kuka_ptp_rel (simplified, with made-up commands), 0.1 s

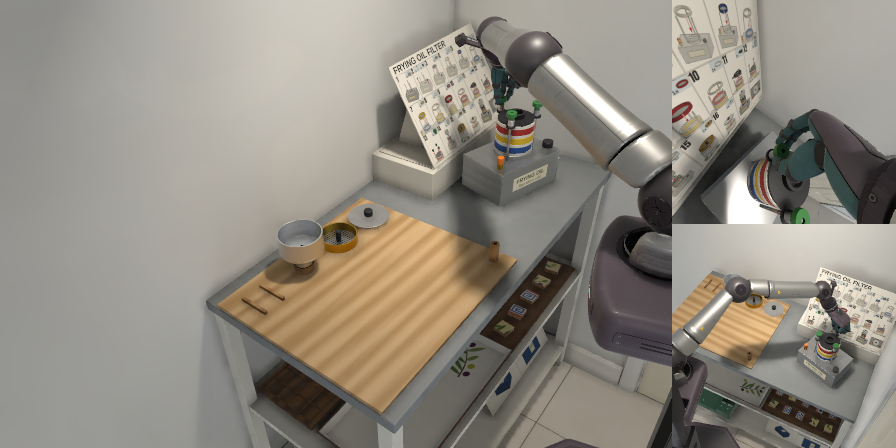R joints 36 68 -47 44 16 53 50, 451 -619 1109, 0 1 -100, -26 -97 -1, 18, tips 15 31 124, 23 63 125, 6 65 125, -10 40 60, -21 40 54. Torso joints 835. Base. Camera 198 854 1769, 39 -71 -59, -90 -42 -8

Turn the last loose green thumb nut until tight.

PTP_REL {A1 2.08, A2 2.61, A3 -1.04, A4 -6.98, A5 -0.15, A6 6.97, A7 6.45}
GRIP(2.9)
SET_little({little_x -0.4, little_y 1.1, little_z -1.5})
